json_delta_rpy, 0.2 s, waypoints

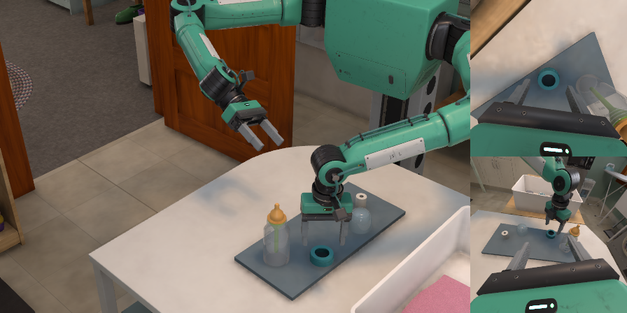R 641 8 232, 13 89 -44, 95 2 32, 78. L 704 219 78, 1 -1 -100, 64 -77 1, 76. Base. Camera 1698 808 1065, -63 -54 -55, -64 77 -2

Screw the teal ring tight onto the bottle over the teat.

{"right": {"position": {"x": 35.5, "y": 35.1, "z": -27.6}, "rotation": {"roll": 5.6, "pitch": 8.3, "yaw": -16.5}}, "left": {"position": {"x": -0.5, "y": -0.6, "z": -8.7}, "rotation": {"roll": 0.0, "pitch": -0.1, "yaw": 0.3}}, "base": {"forward": 0.2, "left": 0.0, "turn_left": 0.0}}
